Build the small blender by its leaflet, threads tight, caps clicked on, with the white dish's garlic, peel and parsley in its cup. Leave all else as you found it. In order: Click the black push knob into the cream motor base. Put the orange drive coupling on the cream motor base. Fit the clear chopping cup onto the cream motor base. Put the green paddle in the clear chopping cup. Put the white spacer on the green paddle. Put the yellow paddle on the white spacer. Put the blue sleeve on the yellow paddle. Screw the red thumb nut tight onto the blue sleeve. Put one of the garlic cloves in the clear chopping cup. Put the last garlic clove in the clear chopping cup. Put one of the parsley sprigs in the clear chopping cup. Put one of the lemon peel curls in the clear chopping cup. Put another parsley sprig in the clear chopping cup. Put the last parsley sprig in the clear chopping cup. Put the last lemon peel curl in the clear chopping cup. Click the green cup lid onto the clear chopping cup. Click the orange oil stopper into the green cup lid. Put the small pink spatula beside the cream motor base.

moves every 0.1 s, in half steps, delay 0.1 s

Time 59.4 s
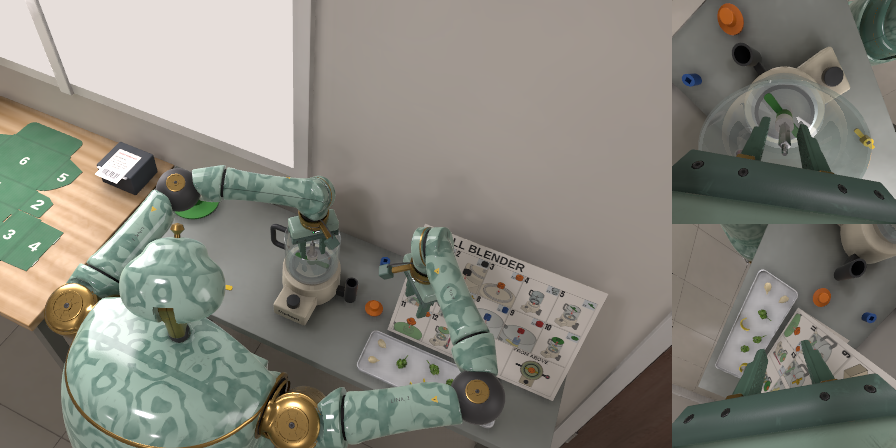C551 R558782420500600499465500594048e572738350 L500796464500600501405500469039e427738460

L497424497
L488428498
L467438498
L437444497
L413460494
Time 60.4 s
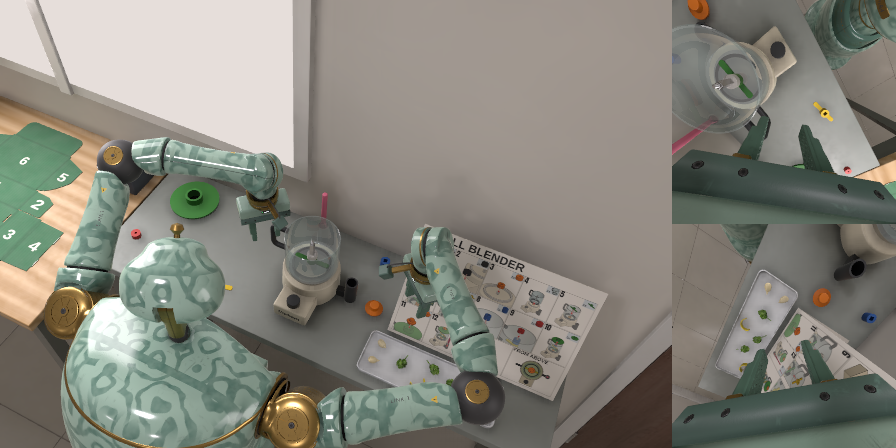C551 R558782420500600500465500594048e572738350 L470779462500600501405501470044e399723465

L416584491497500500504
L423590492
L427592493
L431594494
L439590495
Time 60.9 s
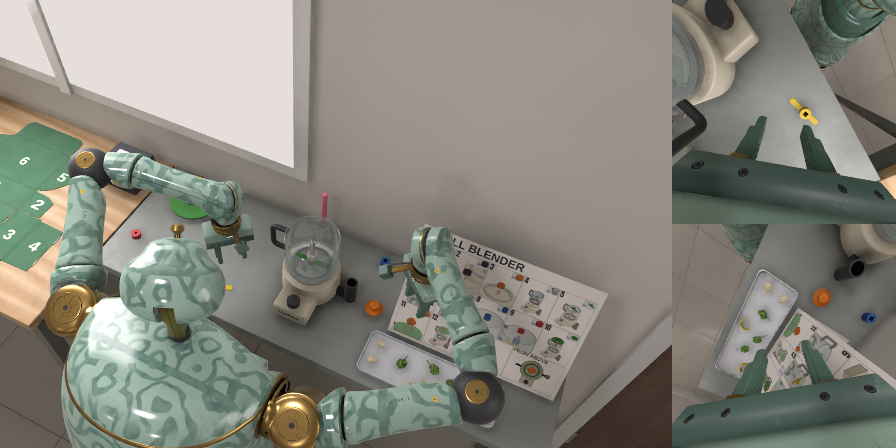C551 R558782420500600500465500594048e572739350 L449802460501600500405501470048e379736471

L447582494
L457568495
L469552497
L481538497
L491526498
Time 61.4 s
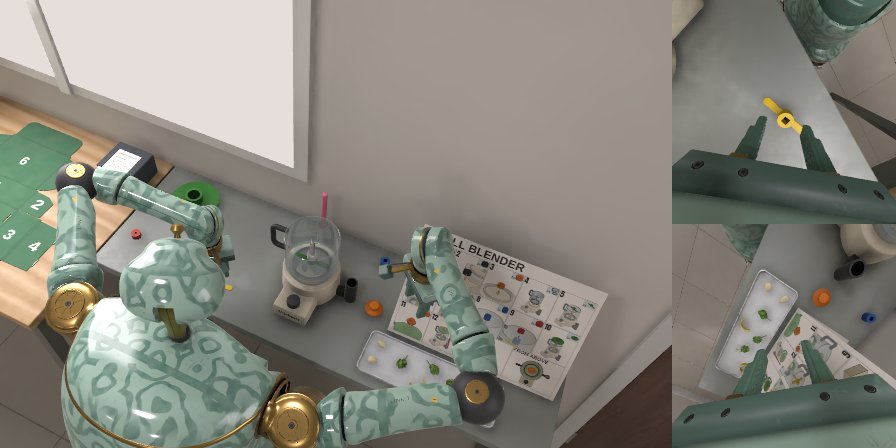C551 R557782420500600500465500594048e572739350 L437821459500600500405500470048e368750472

L498516499
L500508500
hold
hold
hold
L502508501
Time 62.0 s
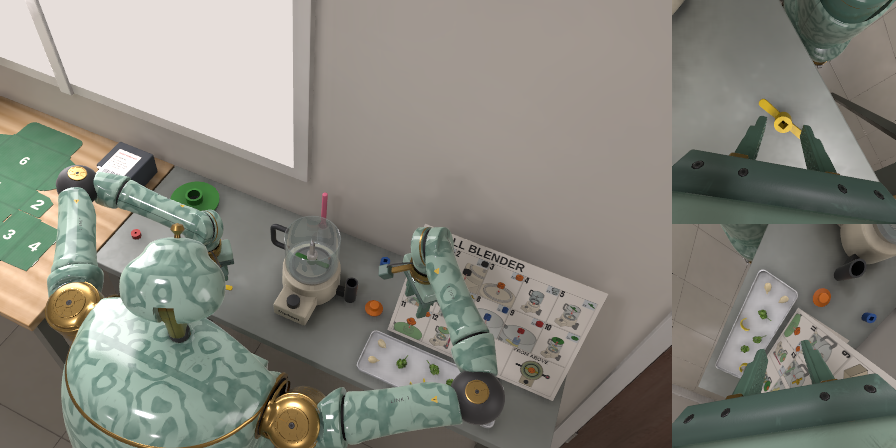C551 R558782420500600500465500594048e572739350 L437824459500600500405500470048e368751472

L502518501
L502522501
L500516500498500499500
L498508499
L500502500
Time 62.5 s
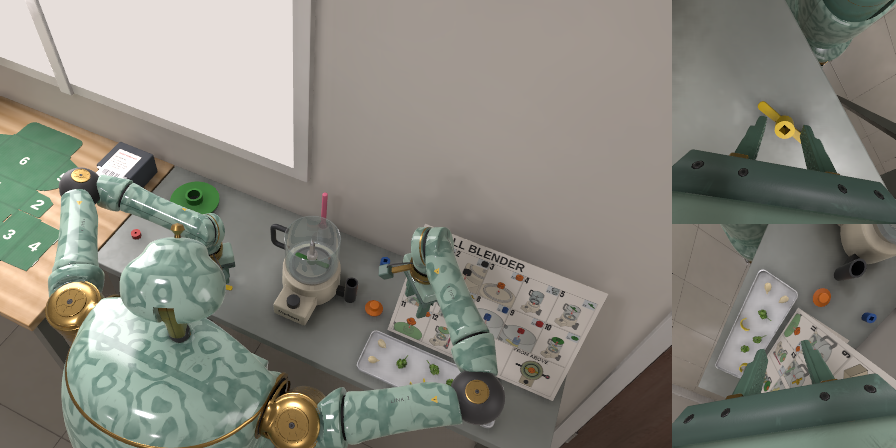C551 R558782420500600499465500594048e572739350 L437828459500600499404500470048e369754472

hold
L501498498500500500460
L498498499500500500460
L498500499500500500464
hold
L500498500
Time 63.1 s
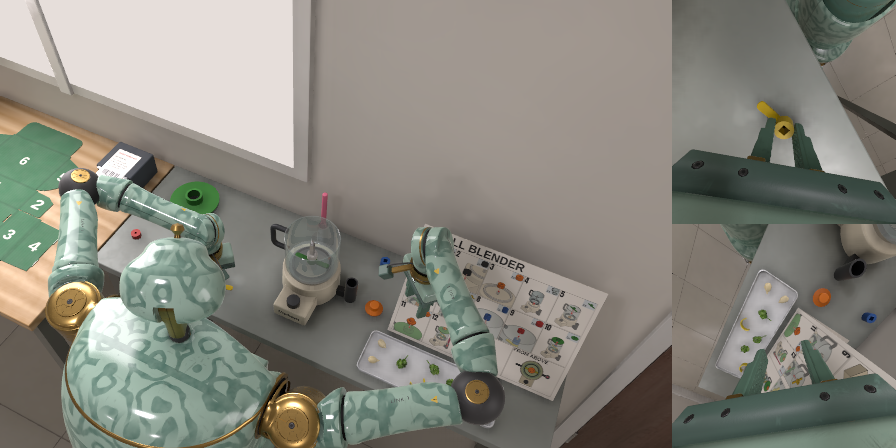C551 R557782420500600500465500594048e572739350 L437828459500600499405500470024e368754472

L501488498
L503472500
L513450498502502501500
L524430497502504501500e518464500
L538412498500504500500e531450497
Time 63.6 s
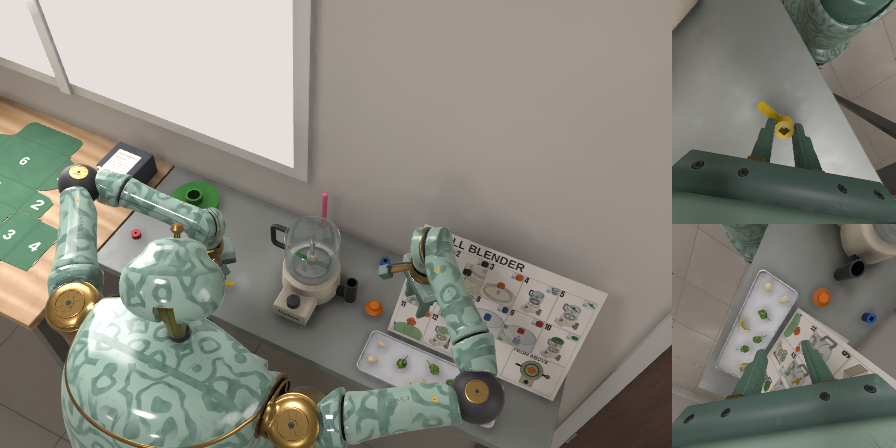C551 R557782420500600500465500594048e572739350 L440819459500600500404500472024e370748472

L547402498500504500500e539436494
L552398497500506500500e550432490
L557398498500506500500e551436486
L562402501500506500500e555440484
L567406502500506500500e561444481
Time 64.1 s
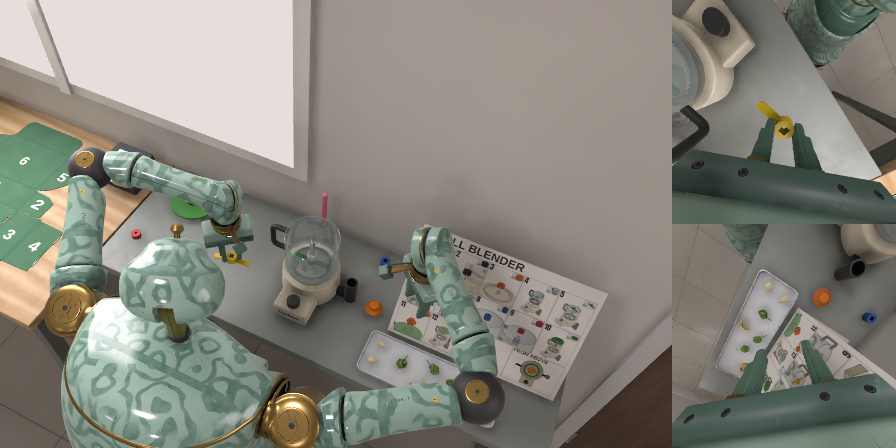C551 R558782420500600499465501594048e572738350 L454793459500600499403500476024e383732469

L575412501500506500500e572450477
L582420502500508500500e578462477
L593434505501508498500
L600450509501510498500
L604470510501510498500
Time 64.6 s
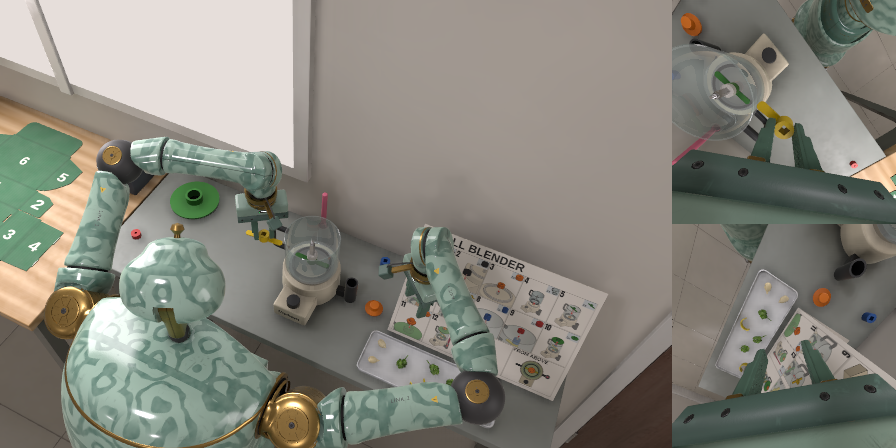C551 R558782420500600499465501594048e572738350 L474775461500600499402500482024e399723465

L603488512501510498500
L590498511501510498500
L573502510501508498500
L552502507
L530502505501502498500
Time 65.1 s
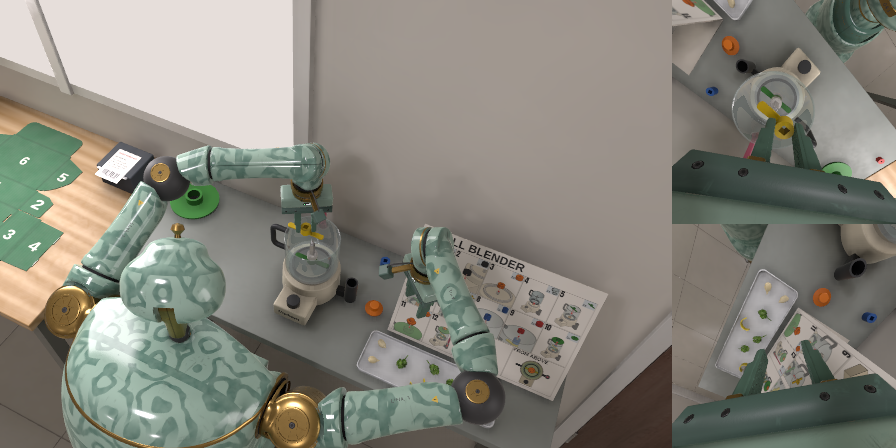C551 R558782420500600499465501594048e572738350 L497772463499600499400499490024e424725456

L513502503
L504500501
hold
L500500500
hold
hold
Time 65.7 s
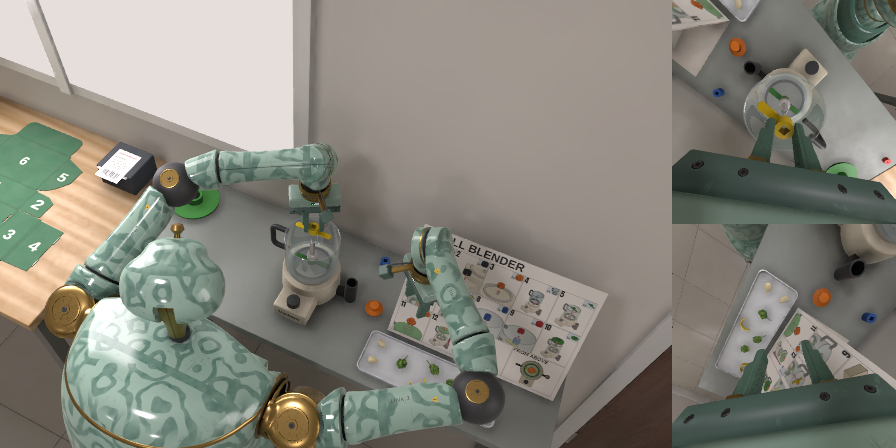C551 R558782420500600500465500594048e572738350 L500772464500600499400500491024e429727454

hold
L498510499500498500500
L498524499500494500500
L497540500500490500500
L497550500500490500500
L497546500
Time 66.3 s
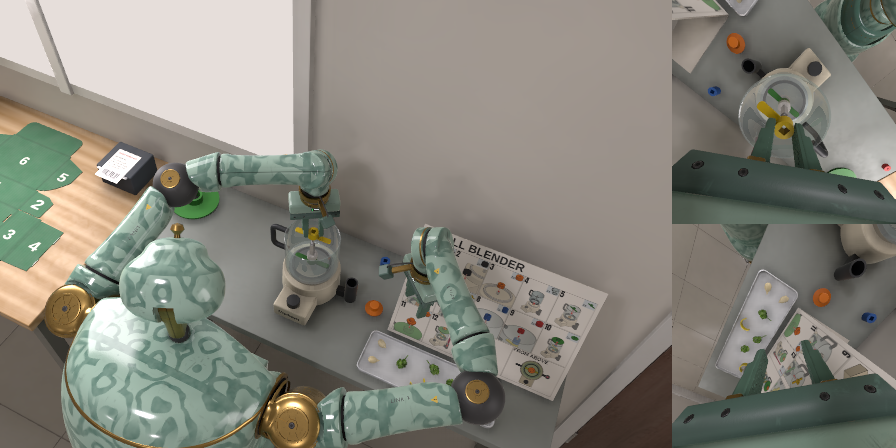C551 R558782420500600500465500594048e572738350 L500779464500600499401500486024e428729455

L498536499
L498524499
L498516499
hold
hold
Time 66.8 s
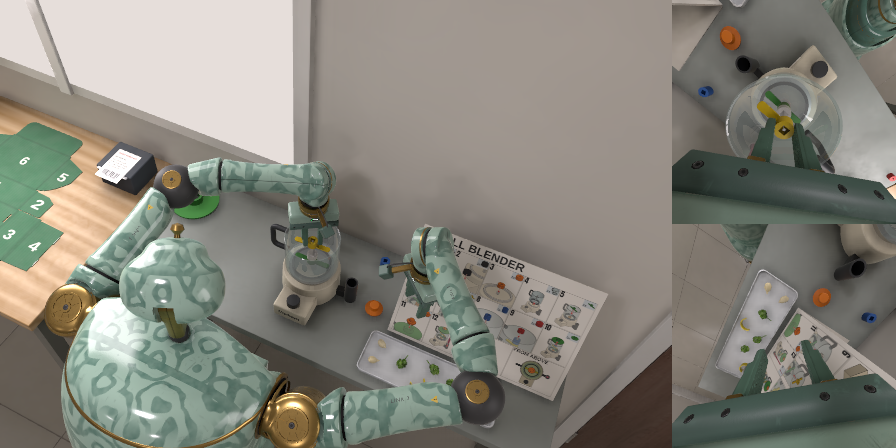C551 R558782420500600500465500594048e572738350 L500786464500600499401500485024e427733458

hold
L500510500
L500524500
L500536500
L500538500
L500528500
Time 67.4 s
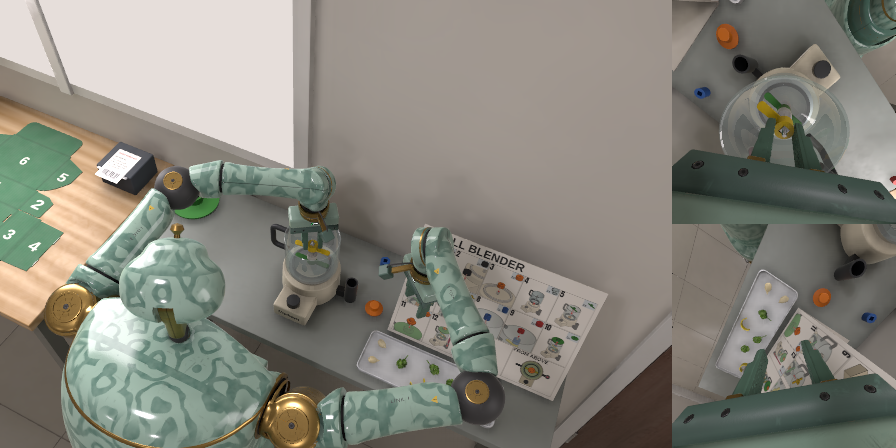C551 R558782420500600500465500594048e572738350 L500791464500600499401500485024e427735459

L500518500
hold
hold
hold
L500500500501498498514
